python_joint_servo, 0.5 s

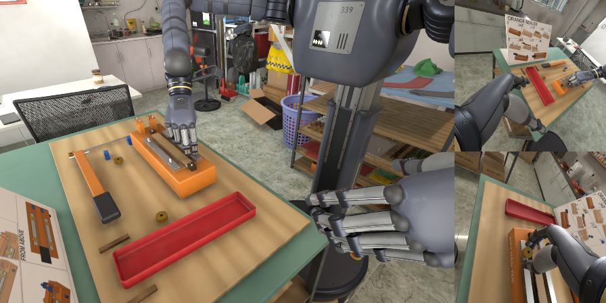R joints 102 47 -128 110 84 -24 7, 498 -133 100, 0 0 -100, 54 84 0, 29, tips 14 24 125, 24 68 126, 7 68 126, -10 41 64, -21 39 59. L joints 34 51 -7 87 102 -89 20, 517 298 255, -36 -74 -57, -93 31 18, 96, tips 15 12 123, 21 -106 124, 4 -106 125, -13 -107 122, -28 -104 102. Torso joints 729. Base. Camera 766 371 441, -51 -67 -54, -78 63 -3
right.servo_j([1.788, 0.815, -2.227, 1.918, 1.460, -0.414, 0.124])
right.gripper.move(0.029)
right.move_thumb(0.014, 0.024, 0.125)
right.move_index(0.024, 0.068, 0.126)
right.move_middle(0.007, 0.068, 0.126)
right.move_ring(-0.010, 0.041, 0.064)
right.move_little(-0.021, 0.039, 0.059)
left.servo_j([0.600, 0.882, -0.128, 1.510, 1.781, -1.547, 0.351])
left.gripper.move(0.096)
left.move_thumb(0.015, 0.012, 0.123)
left.move_index(0.021, -0.106, 0.124)
left.move_middle(0.004, -0.106, 0.125)
left.move_ring(-0.013, -0.107, 0.122)
left.move_little(-0.028, -0.104, 0.102)
torso.move(0.729)
base.move(0.000, 0.000, 0.000)

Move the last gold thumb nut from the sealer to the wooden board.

right.servo_j([1.634, 0.839, -2.040, 2.065, 0.778, -0.789, 1.124])
right.move_thumb(0.014, 0.025, 0.125)
right.move_ring(-0.010, 0.041, 0.066)
right.move_little(-0.021, 0.039, 0.060)
left.servo_j([0.598, 0.882, -0.128, 1.509, 1.781, -1.546, 0.347])
torso.move(0.730)
